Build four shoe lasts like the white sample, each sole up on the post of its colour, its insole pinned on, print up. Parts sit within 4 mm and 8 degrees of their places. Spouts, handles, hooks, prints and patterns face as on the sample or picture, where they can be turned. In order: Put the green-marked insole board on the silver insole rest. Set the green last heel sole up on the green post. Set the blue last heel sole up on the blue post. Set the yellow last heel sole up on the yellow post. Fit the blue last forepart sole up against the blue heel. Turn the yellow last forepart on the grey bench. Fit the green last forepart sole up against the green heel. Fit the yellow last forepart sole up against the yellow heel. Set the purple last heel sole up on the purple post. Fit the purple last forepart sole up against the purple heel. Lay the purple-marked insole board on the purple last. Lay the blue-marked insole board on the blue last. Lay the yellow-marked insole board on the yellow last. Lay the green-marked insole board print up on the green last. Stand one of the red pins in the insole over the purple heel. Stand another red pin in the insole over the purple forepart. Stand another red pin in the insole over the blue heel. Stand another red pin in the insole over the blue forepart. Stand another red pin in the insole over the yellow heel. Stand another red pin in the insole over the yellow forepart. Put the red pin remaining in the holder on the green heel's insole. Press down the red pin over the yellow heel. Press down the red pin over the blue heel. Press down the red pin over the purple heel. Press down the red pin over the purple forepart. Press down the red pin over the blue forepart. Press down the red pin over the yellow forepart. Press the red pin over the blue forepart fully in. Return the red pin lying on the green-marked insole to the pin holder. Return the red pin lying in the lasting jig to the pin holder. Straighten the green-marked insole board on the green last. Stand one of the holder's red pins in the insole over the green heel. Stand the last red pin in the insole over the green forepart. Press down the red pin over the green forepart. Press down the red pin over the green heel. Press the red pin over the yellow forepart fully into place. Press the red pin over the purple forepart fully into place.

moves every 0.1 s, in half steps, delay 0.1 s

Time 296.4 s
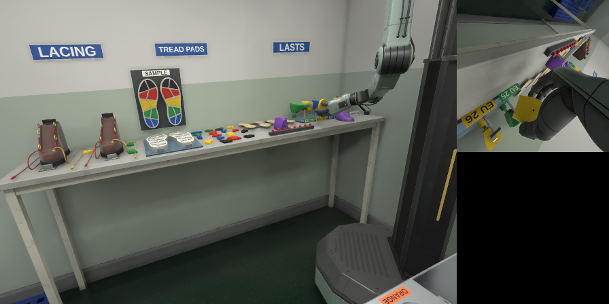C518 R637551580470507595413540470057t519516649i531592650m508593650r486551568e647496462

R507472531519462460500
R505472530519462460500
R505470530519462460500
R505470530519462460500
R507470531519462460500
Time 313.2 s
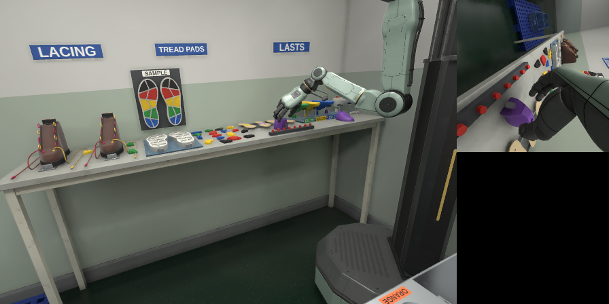C518 R574556553477575561412510453065t520514649i531598650m508598650r486548580e659535470

R499512506
R496526512
R495536513
R495542513
R494540512
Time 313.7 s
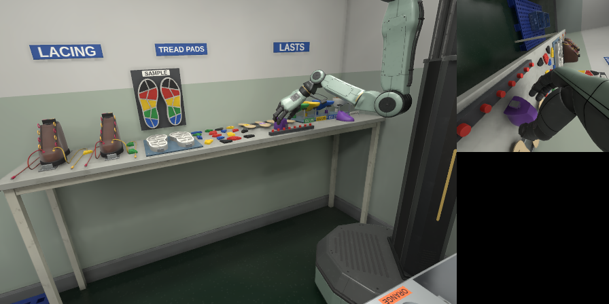C518 R573561555477576561412510454065t520514649i531598650m508598650r486548580e659535471

R494532511t500502500i500498500m500498500
R498522508t500505500i500495500m500495500
R500510504i500495500
R499504502t500505500i500495500m500495500
Rt500504500i500495500m500495500
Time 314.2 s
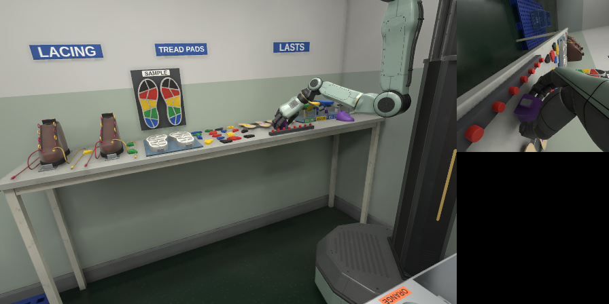C518 R572568558477576561412510454059t520517649i531595650m508595650r486548580e658535471

Rt500504500i500495500m500495500
Rt500504500i500495500m500495500
Rt500504500i500495500m500495500
Rt500499500i500501500m500495500
Rt500501500i500499500m501500500
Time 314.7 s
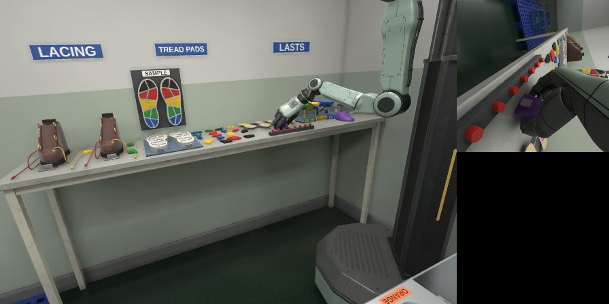C518 R572568558477576561412510454047t520522649i530589650m508587650r486548580e658535471

Rt501516497i500493499m500495498r500500498
Rt502531493i499486497m499489496r500500496
Rt503540488i498481496m499483494
R500498500t503537489r500500496
R500486500t504538488i498479495m499481493r500500497
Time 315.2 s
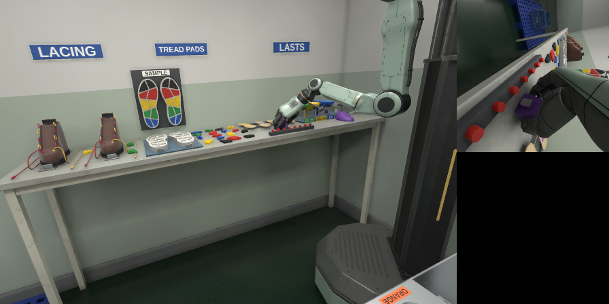C518 R572568558477576561412510454043t519524649i530588650m508586649r486548576e658535471

R500474500r500500497
R505468503495502502500r500501497
R514470507488508505500
R527474514478516511500m500482494r500501497
R537480519468520517500
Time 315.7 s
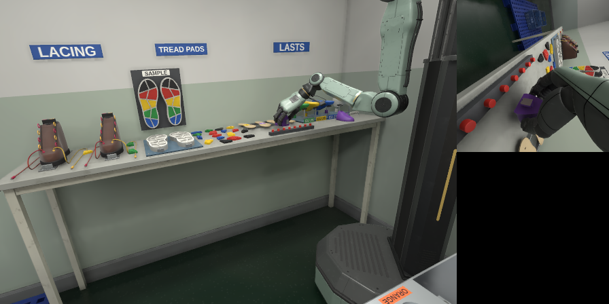C518 R574563558477578558411507456043t520525649i530588650m507585649r486549572e657536473

R546482524462524521500r500501497
R549482528458528521500
R551482527456530520500
R553484528456530520500r500501499
R553484528458530521500
